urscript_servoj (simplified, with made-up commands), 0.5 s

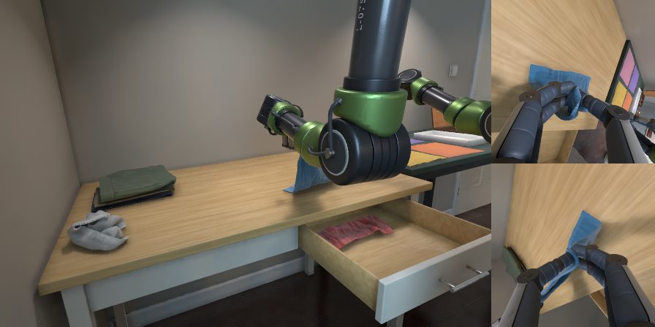R joints 13 0 111 57 -66 117, 584 -195 1021, 44 29 -85, -58 -63 -52, 0, tips 0 -6 142, 12 7 144, -12 8 144. L joints -6 -1 103 68 -54 101, 583 33 999, 48 -45 -75, 31 -71 63, 0, tips 0 6 141, 12 -6 144, -12 -6 144. Torso joints 721. Base. Camera -201 533 1184, 90 -36 -26, -38 -92 -5
right: servoj([0.2264, 0.0016, 1.9348, 1.0033, -1.1577, 2.0425])
right: rq_move(255)
right: set_thumb([0.000, -0.006, 0.142])
right: set_index([0.012, 0.007, 0.144])
right: set_middle([-0.012, 0.008, 0.144])
left: servoj([-0.0971, -0.0200, 1.8047, 1.1839, -0.9349, 1.7644])
left: rq_move(255)
left: set_thumb([0.000, 0.006, 0.141])
left: set_index([0.012, -0.006, 0.144])
left: set_middle([-0.012, -0.006, 0.144])
set_torso([0.721])
set_base([0.000, 0.000, 0.0000])

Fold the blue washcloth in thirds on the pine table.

right: servoj([0.2387, -0.0874, 1.9361, 0.9712, -1.1823, 2.0462])
right: set_thumb([0.000, 0.012, 0.132])
right: set_index([0.012, -0.007, 0.137])
right: set_middle([-0.012, -0.007, 0.137])
left: servoj([-0.1147, -0.1155, 1.8057, 1.1673, -0.8922, 1.8138])
left: set_thumb([0.000, -0.011, 0.131])
left: set_index([0.012, 0.007, 0.137])
left: set_middle([-0.012, 0.007, 0.137])
set_base([0.000, 0.000, 0.0002])
